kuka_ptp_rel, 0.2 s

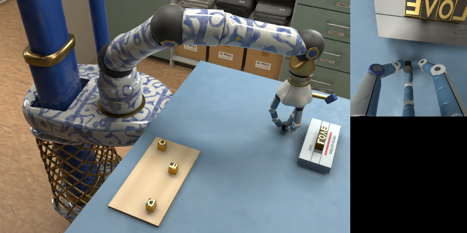R joints -141 -46 -122 77 -39 77 142, 589 -61 882, -1 0 -100, -56 -83 0, 17, tips 0 -17 147, 13 8 146, -14 9 147. Torso joints 400. Base. Camera 504 -904 1604, -20 72 -66, 96 27 0

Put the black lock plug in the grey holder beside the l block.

PTP_REL {A1 -0.05, A2 0.00, A3 0.02, A4 -0.14, A5 0.02, A6 0.13, A7 -0.03}
GRIP(16.3)
SET_thumb({thumb_x 0.0, thumb_y -4.9, thumb_z 0.2})
SET_middle({middle_x -4.0, middle_y 1.5, middle_z -0.2})
